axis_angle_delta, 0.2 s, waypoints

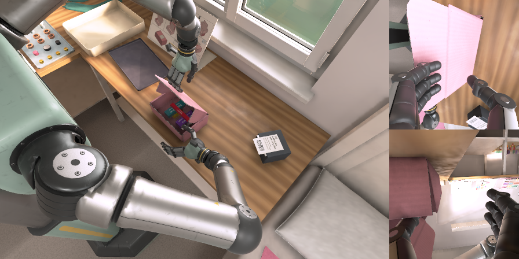R 401 -113 860, -12 96 -24, -99 -13 -2, 108, tips 0 -63 145, 23 63 147, 0 63 147, -23 62 147. L 535 -21 1031, -12 0 -99, 99 -2 -12, 44, tips 0 32 145, 23 -30 147, 0 -30 147, -23 -30 146. Base. Camera 148 -462 1696, 36 33 -87, 72 -69 3

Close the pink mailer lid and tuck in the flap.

right position: -0.1 -0.2 -0.7; rotation: -0.12 0.99 -0.05 2.0; gripper: 10.9; thumb: 0.0 -0.1 0.0; index: 0.0 0.0 0.0; middle: 0.0 0.0 0.0; ring: 0.0 0.0 0.0
left position: -1.5 0.1 -1.1; rotation: 0.20 -0.97 0.16 0.2; gripper: 4.4; thumb: 0.0 0.0 0.0; index: 0.0 0.0 0.0; middle: 0.0 0.0 0.0; ring: 0.0 0.0 0.0
base: 0.0 0.0 0.0
